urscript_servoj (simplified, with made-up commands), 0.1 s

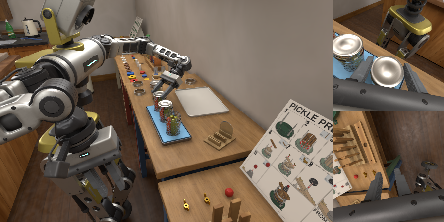R joints 102 104 -84 128 -88 90 95, 316 -421 1062, 29 0 -96, -91 -31 -28, 28. L joints 67 66 -82 98 -45 94 -106, 307 223 968, -59 -61 -53, -72 69 0, 65. Torso joints 436. Base. Camera 478 -705 1413, -12 86 -50, 99 12 -3
right: servoj([1.7856, 1.8238, -1.4704, 2.2272, -1.5415, 1.5774, 1.6570])
right: rq_move(191)
left: servoj([1.1692, 1.1445, -1.4231, 1.7029, -0.7773, 1.6339, -1.8422])
left: rq_move(104)
set_torso([0.436])
set_base([0.000, 0.000, 0.0000])

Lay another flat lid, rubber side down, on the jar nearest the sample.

left: rq_move(64)
set_base([0.000, 0.000, 0.0001])
